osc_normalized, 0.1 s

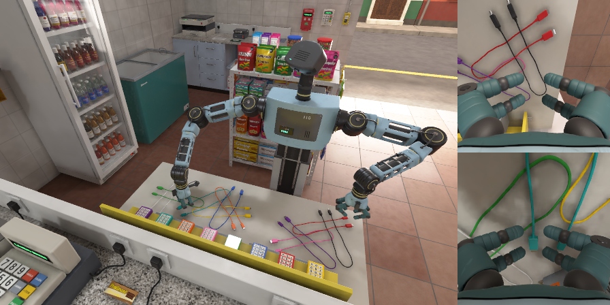R 412 -470 18, 0 0 -100, 63 78 -1, 24, tips 19 -20 109, 19 20 109, -19 20 109, -19 -20 109. L 299 304 146, 0 0 -100, 0 100 0, 25, tips 19 21 109, 19 -20 109, -19 -20 109, -19 20 109. Base. Camera 1128 54 1013, -74 -29 -61, -36 93 0

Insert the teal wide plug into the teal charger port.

[-0.001, -0.001, -0.035, 0.025, 0.021, 0.015, 0.57, 0.000, 0.000, 0.000, 0.000, 0.000, 0.000, 0.000, 0.000, 0.000, 0.000, 0.000, 0.000, 0.000, 0.000, 0.000, 0.000, 0.000, 0.000, 0.56, 0.000, 0.000, 0.000, 0.000, 0.000, 0.000, 0.000, 0.000, 0.000, 0.000, 0.000, 0.000, 0.000, 0.000, 0.000]
